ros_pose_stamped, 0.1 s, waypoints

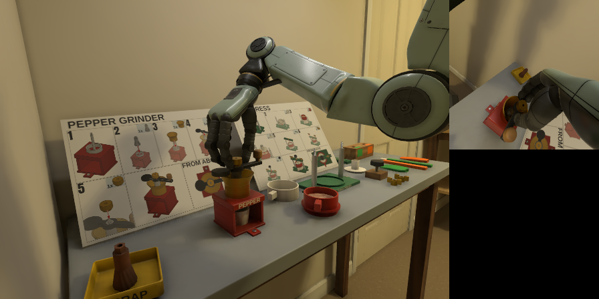R 480 149 1023, 0 0 -100, -13 99 0, 40, tips 19 26 148, 31 86 150, 8 86 149, -14 48 79. Camera 40 459 1152, 83 -53 -20, -55 -84 -5
pose: {position: {x: 0.4800, y: 0.1493, z: 1.0226}, orientation: {x: -0.063, y: 0.998, z: 0.001, w: 0.000}}
gripper: {position: 0.0402}
thumb: {thumb_x: 0.0193, thumb_y: 0.0265, thumb_z: 0.1483}
index: {index_x: 0.0312, index_y: 0.0859, index_z: 0.1498}
middle: {middle_x: 0.0079, middle_y: 0.0856, middle_z: 0.1494}
ring: {ring_x: -0.0136, ring_y: 0.0483, ring_z: 0.0794}

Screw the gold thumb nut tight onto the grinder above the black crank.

pose: {position: {x: 0.4794, y: 0.1492, z: 1.0234}, orientation: {x: -0.060, y: 0.998, z: 0.002, w: -0.002}}
gripper: {position: 0.0253}
thumb: {thumb_x: 0.0194, thumb_y: 0.0358, thumb_z: 0.1483}
index: {index_x: 0.0311, index_y: 0.0765, index_z: 0.1498}
middle: {middle_x: 0.0079, middle_y: 0.0763, middle_z: 0.1494}
ring: {ring_x: -0.0136, ring_y: 0.0483, ring_z: 0.0795}
